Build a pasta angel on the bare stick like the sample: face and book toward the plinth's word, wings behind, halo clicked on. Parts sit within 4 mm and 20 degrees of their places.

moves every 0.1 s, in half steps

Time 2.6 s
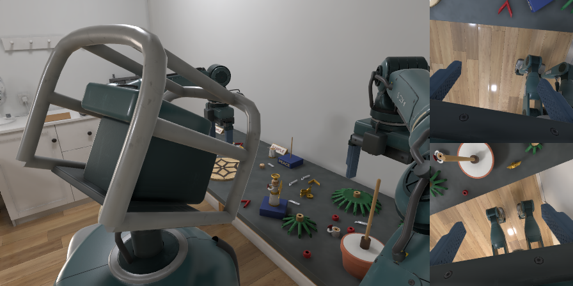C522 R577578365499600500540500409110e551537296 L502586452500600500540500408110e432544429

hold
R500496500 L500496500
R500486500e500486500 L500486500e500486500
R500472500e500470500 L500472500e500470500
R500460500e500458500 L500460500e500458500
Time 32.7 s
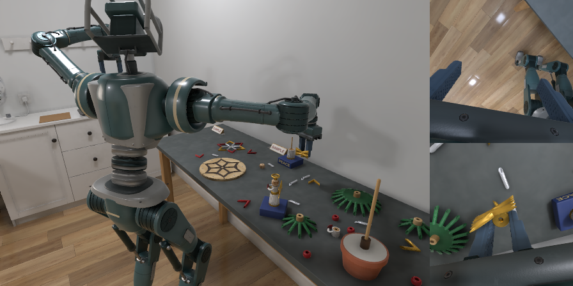C522 R586620500500600500449500586022e553558433 L368551607500600500588500453110e327509546

R501476550500406500500
R502478548500406500500
R503478550500406500500
R502478551500406500500e515480544 Le501500501
R502480551500406500500
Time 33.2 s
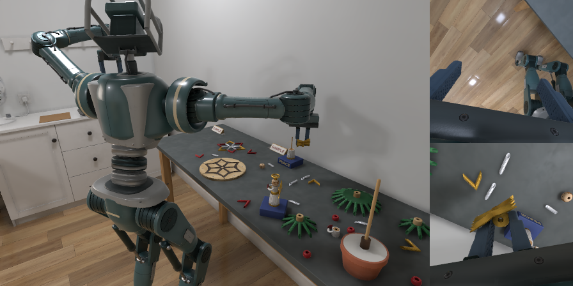C522 R587614513500600500402500518022e557555444 L368551607500600500588500453110e327509546

R502478551500404500500
R501484550499404499500
R502484551500404500500
R502484551500406500500
R502488548500406500500
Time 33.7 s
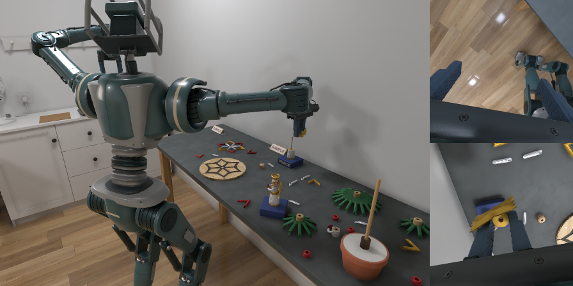C522 R587609526500600500422500437022e559551456 L368551607500600500588500453110e327509546

R502490548500406500500e503486547
R502492551500404500500e502486551
R502492551499404499500e499488548
R501500550499406499500
R501508547500412500500
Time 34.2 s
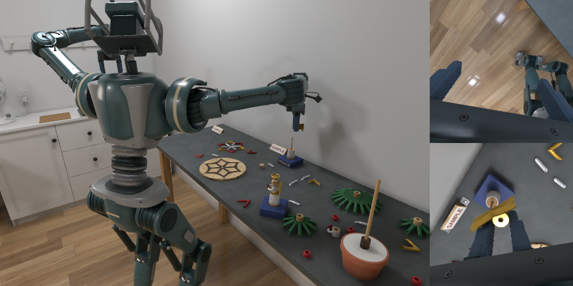C522 R587608539500600499496499400022e560549470 L368551607500600500588500453110e327509546

R502520534500436500500
R503526517501466499500
R500518506501486499500
hold
hold
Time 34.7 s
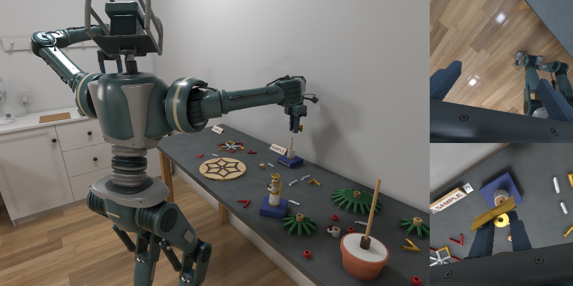C522 R587612544501600500528500404022e559550474 L368551607500600500588500453110e327509546

R500500500499500501500
hold
hold
R493512498500498500500
R486524497
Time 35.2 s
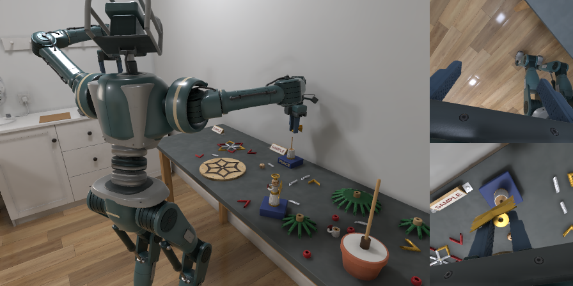C522 R587613544500600500528500404022e559551474 L368551607500600500588500453110e327509546

R489528497
R496524499
R499522501
R500524500
R500528500
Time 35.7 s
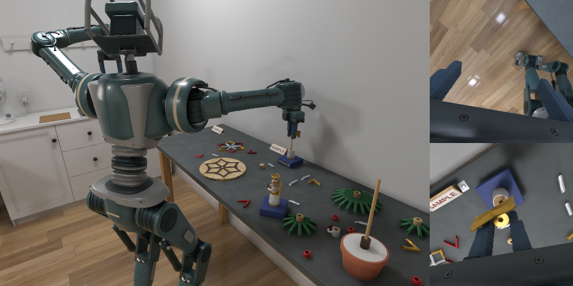C522 R585619544500600499529499404022e560553474 L368551607500600500588500453110e327509546

R500534500
R500550500
R501562501
R500554500
R500534500
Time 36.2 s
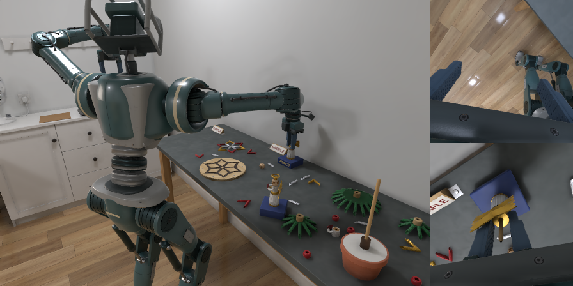C522 R585632544500600499529499404022e560557476 L368551607500600500588500453110e327509546

R500514500
hold
hold
hold
R500500500500500500510
R500500500500500500508
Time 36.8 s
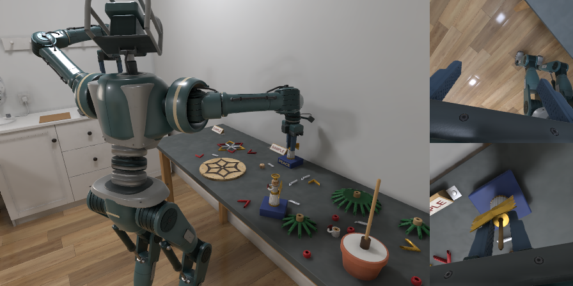C522 R585634544500600500529500404026e560558476 L368551607500600500588500453110e327509546

hold
hold
R500492500
R500480500
R500456500e500478492 Le499500499
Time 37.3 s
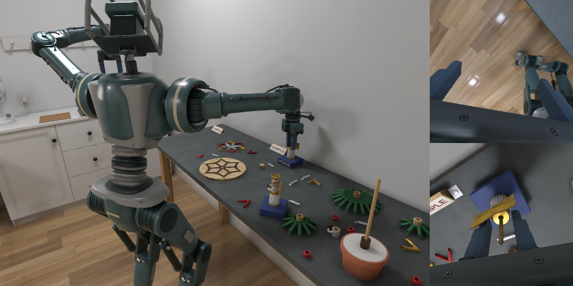C522 R585631544500600500529500404030e560558476 L368551607500600500588500453110e327509546

R500430500e499466487
R500414497
R500414492500504500500
R500432475500514500500
R502450445500530500500
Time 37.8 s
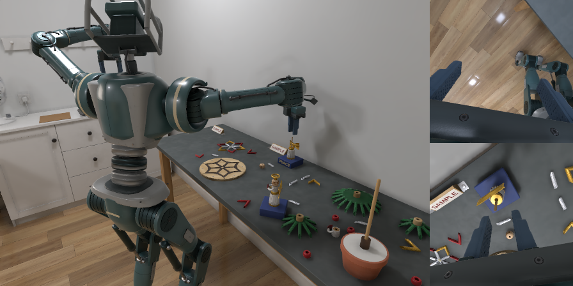C522 R585611540500600500522500402030e560550471 L368551607500600500588500453110e327509546

R503472422500542500500
R504490412501548501500
R503502422501544501500
R502506445500532500500
R502504470499516501500
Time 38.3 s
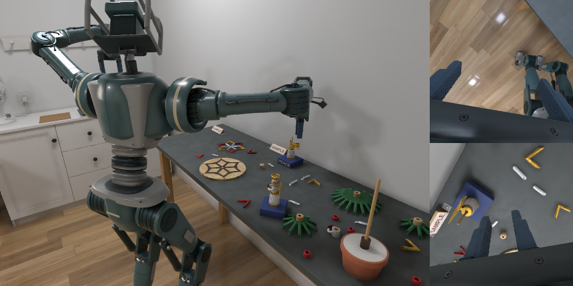C522 R586609522500600501487501401030e559552452 L368551607500600500588500453110e327509546

R500502489499506501500
R500500497
hold
hold
B501499495
B503497482
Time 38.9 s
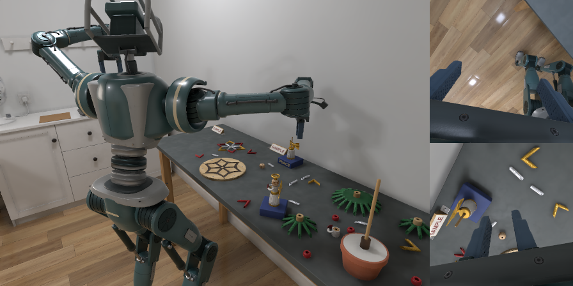C522 R587609521500600500485500401030e559552451 L368551607500600500588500452110e327509546

B505494465
B508490449
B509488438
B510487434
B509488438
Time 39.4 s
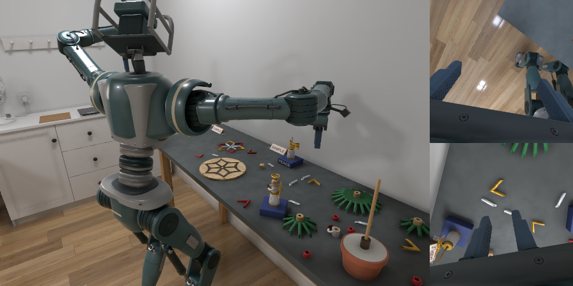C522 R598609492500600500468500405030e557552428 L399551617500600500578500437110e347509564

B508490447
B505494463
B502497483
hold
hold
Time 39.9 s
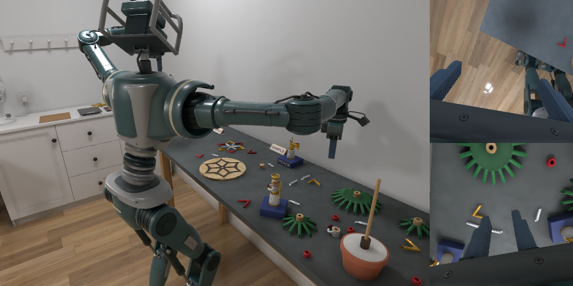C522 R601609472500600500457500410030e554552414 L418551620500600500570500429110e361509573

hold
hold
hold
R496504484500508500500
R491510464500520500500
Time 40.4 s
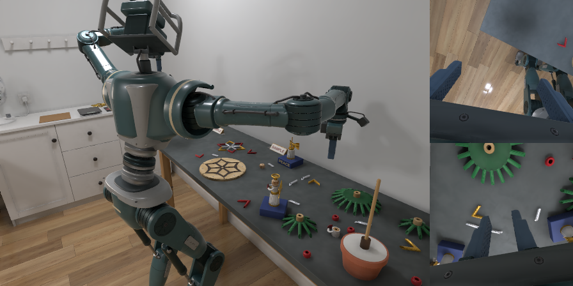C522 R601610471500600500454500411030e554553413 L418551620500600500570500429110e360509573

R483520436500536500500
R478528413500548500500
R475536399500556500500
R475540396500558500500
R474546398500558500500
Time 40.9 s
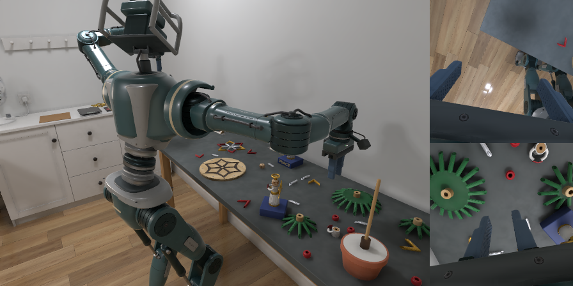C522 R595618447500600500419500442030e542558397 L418551620500600500570500429110e360509573

R473552401500556500500
R475558405500554500500e440522455
R476566409500550500500
R480576425501544501500
R483582436499534501500
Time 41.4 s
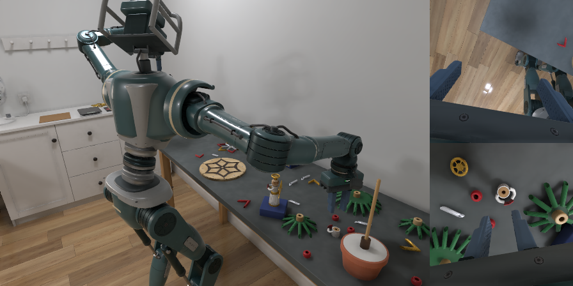C522 R589636424500600500401500483030e528563386 L418551620500600500570500429110e360508573

R491568462500520500500
R496548484500508500500
R500524497
hold
R501500501
hold
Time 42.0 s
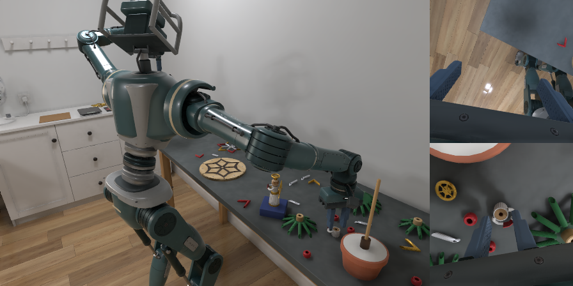C522 R589644420500600500401500489030e528562386 L418551620500600500570500429110e360508573

hold
hold
R499506501500502500497
R500512503
R501516501
R500512500
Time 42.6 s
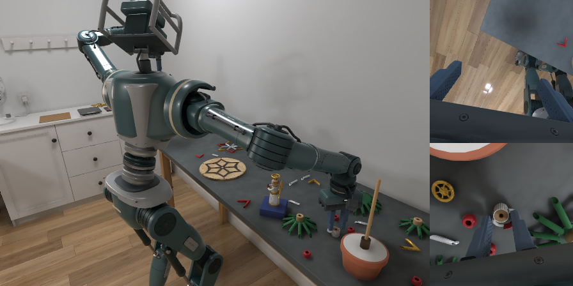C522 R589647420500600500401500490027e529562386 L418551620500600500570500429110e360508573

hold
R500502500
R500502500499500499497
hold
hold
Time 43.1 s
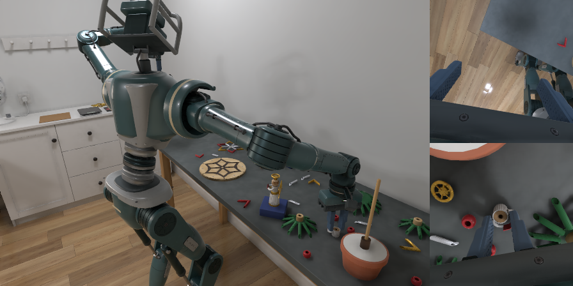C522 R589647421500600499401500490025e529562386 L418551620500600500570500429110e360508573

R500502500501500501497
Re496510499
R500502500500500500497
hold
R500504500500500500497
hold
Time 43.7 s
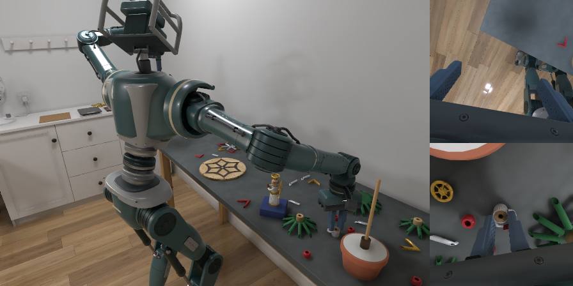C522 R589647421500600500401500490019e528563386 L418551620500600500570500429110e360509573

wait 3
R500486500
R501466504500498500500
R501440527500490500500
R502424554500480500500
R503424578500470500500
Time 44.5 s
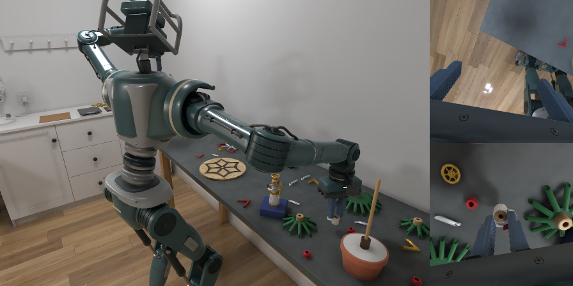C522 R589636426500600500402500483019e528563386 L418551620500600500570500429110e360508573

R504434591500464500500
R505444601500460500500
R505448606500458500500
R504456608500458500500
R505458609500458500500
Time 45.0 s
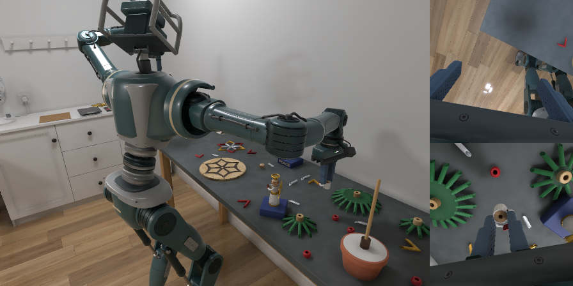C522 R589621452500600500414500449019e540559395 L418551620500600500570500429110e360508573

R505462609500458500500
R505464612500458500500
R504466610500456500500
R505468612500456500500e548472581
R504472610500456500500e544468588
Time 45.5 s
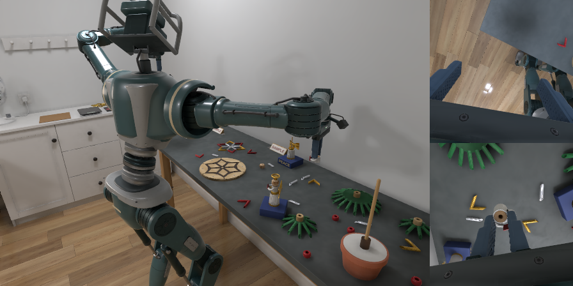C522 R590612481500600500440500420019e555553415 L418551620500600500570500429110e360508573

R505472612500456500500
R504474613500456500500
R505476615500456500500
R505480612500456500500
R504482613500456500500
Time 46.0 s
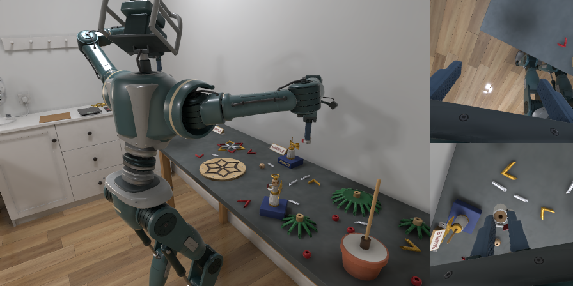C522 R591605511500600499477499403019e562547442 L418551620500600500570500429110e360509573

R505484615501456499500
R505490615501456499500
R505498606500458500500
R504508596500460500500
R504520565501474499500
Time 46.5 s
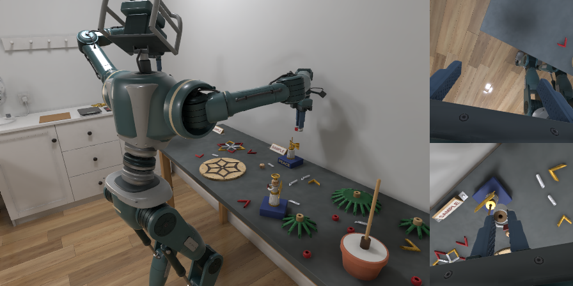C522 R591604540500600499516499401019e560547472 L418551620500600500570500429110e360509573

R504526530501488499500
R503518509
hold
hold
hold
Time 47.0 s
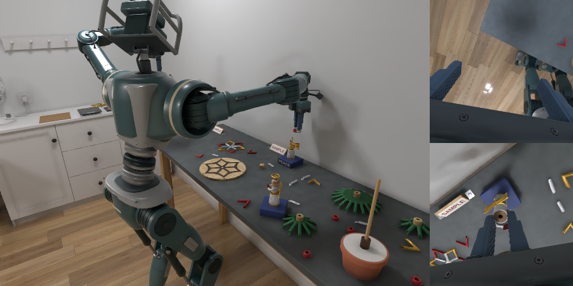C522 R591607544500600500521500402019e559549476 L418551620500600500570500429110e360509573

R494502500
R486506500
R477508500500498500500
R473510501
R476510501
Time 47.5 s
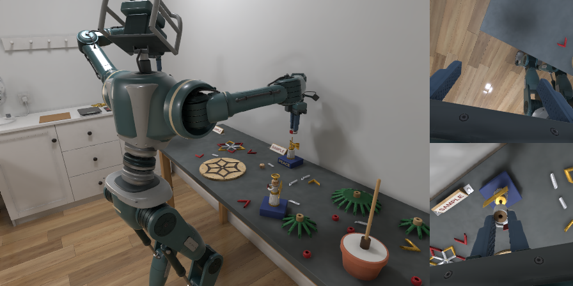C522 R586609544500600500522500402019e559549474 L418551620500600500570500429110e360509573

R480510500
R489514500
R497520500
R500524500e500504503
R501522501
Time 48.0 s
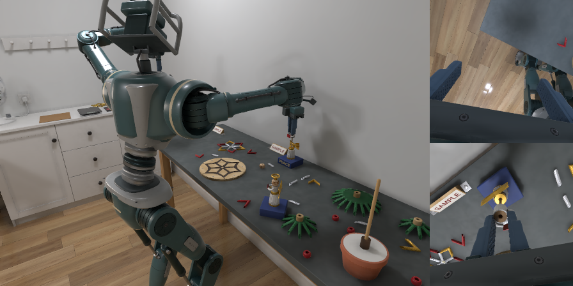C522 R585614544500600500522500402019e560551473 L418551620500600500570500429110e360509573

R500524500500498500500
R500530500
R500544500
R500552500
R500544500
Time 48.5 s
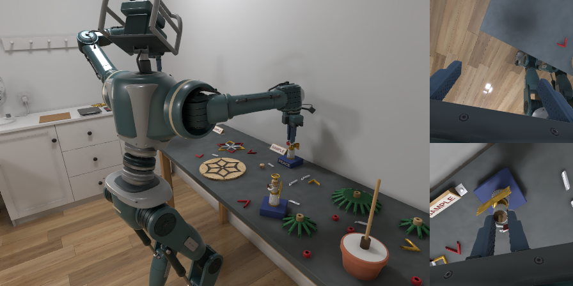C522 R584624544500600500522500403019e560555474 L418551620500600500570500429110e360509573

R500528500
R500514500
hold
hold
hold
R500502500500500500507
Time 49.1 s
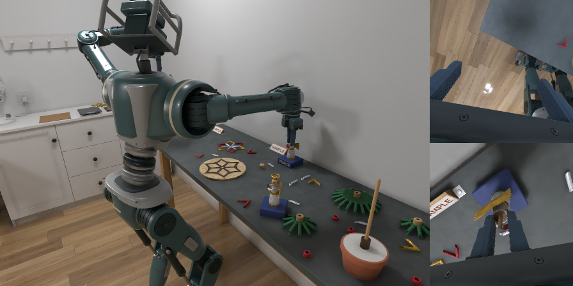C522 R585626544500600500522500403019e560557474 L418551620500600500570500429110e360509573

hold
hold
hold
R500492500
R500478500
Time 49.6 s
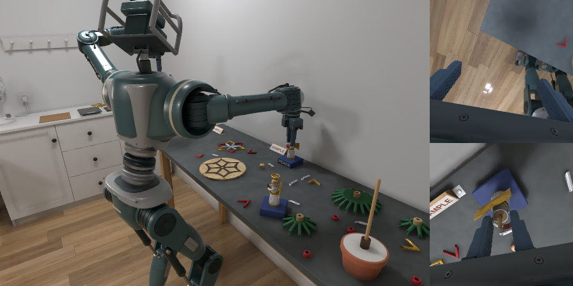C522 R585626544500600500522500403026e560557474 L418551620500600500570500429110e360509573

R500456500500500500511
R499436499
R489434497500498500500
R470454492500492500500
R447486485500484500500
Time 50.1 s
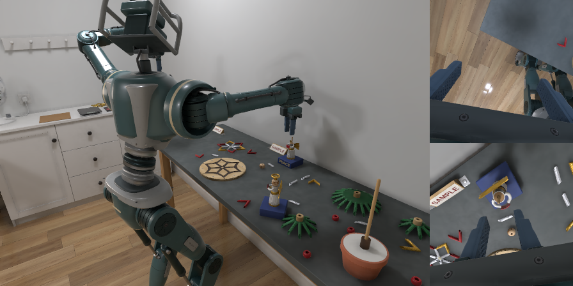C522 R580613543500600500526500403037e560550471 L418551620500600500570500429110e360509573

R425516480500478500500
R414540477499474501500
R416556476499474501500e505508473
R423566477500476500500e505518482
R428574480501480501500e503526492
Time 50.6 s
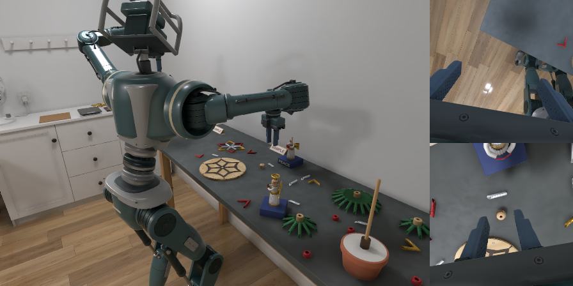C522 R559625536501600500547500412037e562552463 L418551620500600500570500429110e360509573

R439582483500484503500
R454588486499486501500
R469576494500490500500
R486556497
R497532500
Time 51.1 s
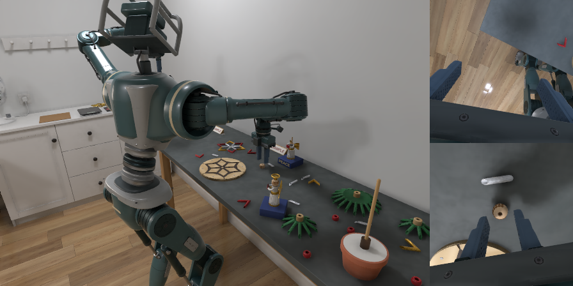C522 R551644534500600500554500416037e562561464 L418551620500600500570500429110e361509573

hold
hold
hold
R499510501500498500495
R496522501
R496530501500498500500
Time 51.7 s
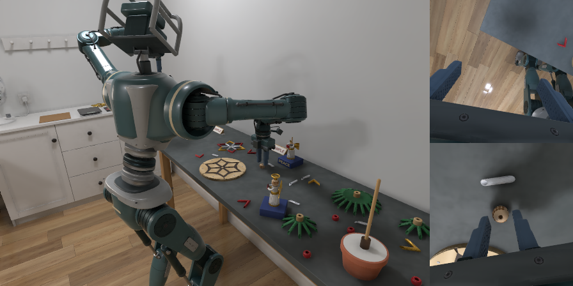C522 R550647534500600500555500416032e562563465 L418551620500600500570500429110e361509573

R499526501
R500516500
R500506500
hold
R500500500500500500495
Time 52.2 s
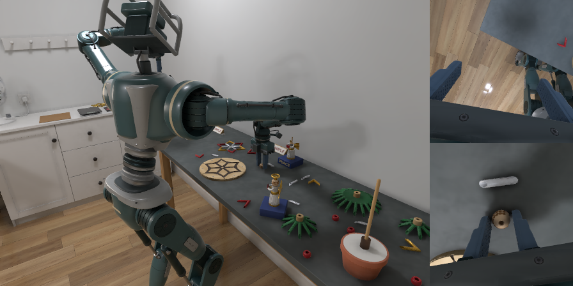C522 R550650534500600500555500417032e561565466 L418551620500600500570500429110e361509573

hold
R500500500500500500495
hold
R500500500500500500495
hold
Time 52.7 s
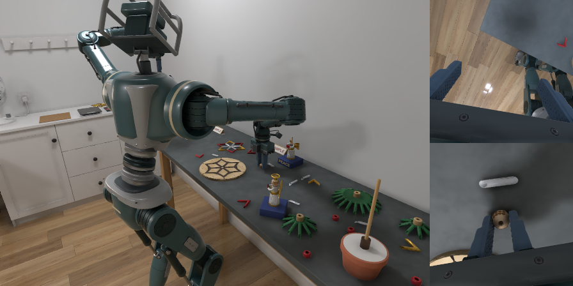C522 R550650534500600500555500417023e561565466 L418551620500600500570500429110e361509573

R500500500500500500495
R500500500500500500504
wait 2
R500484500
R503464500500502500500
R508436503500512500500
R518416505500524500500
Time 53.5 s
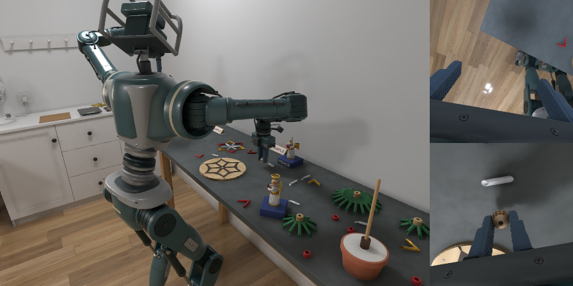C522 R551641534500600500550500414023e562561465 L418551620500600500570500429110e361509573

R534406509500542500500e502452490
R546406511500558500500
R555412514500570500500
R562418515501580501500
R566426517501586501500
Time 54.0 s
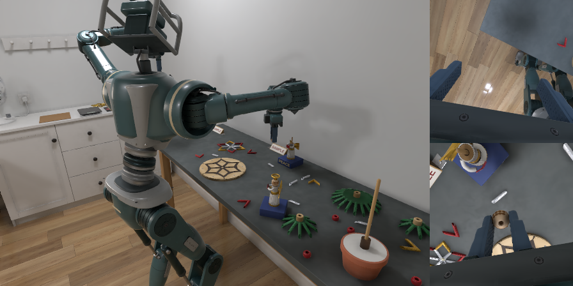C522 R565617538500600500493500400023e562551463 L418551620500600500570500429110e360509573

R569434517500588500500
R569446517500588500500
R570456518500588500500
R565476515500580500500e491488534
R555494514500570500500
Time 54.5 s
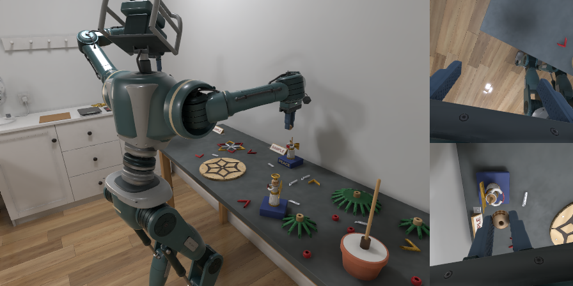C522 R582606543499600500425499433023e560547470 L418551620500600500570500429110e360509573

R534514509501546499500
R515526505500520497500
R506520500499506499500
hold
hold
hold
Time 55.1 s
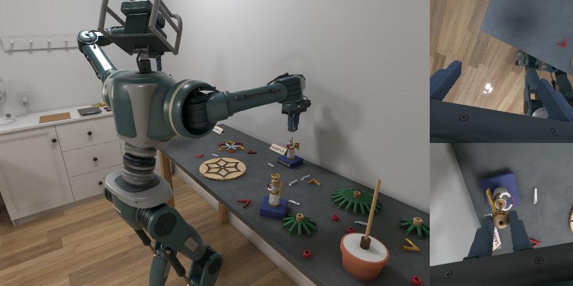C522 R586610544500600500416500446023e559548474 L418551620500600500570500429110e360509573

R499512504501498499500
R500524508501496499500
R500528506
R500524503
R500524500
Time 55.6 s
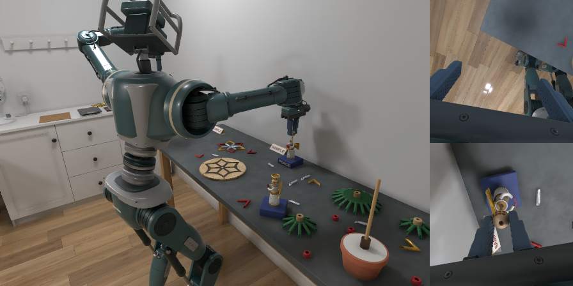C522 R585616545500600500417500444023e559551474 L418551620500600500570500429110e360509573

R500522500
R500528500
R499532501
R500530500
R500524500
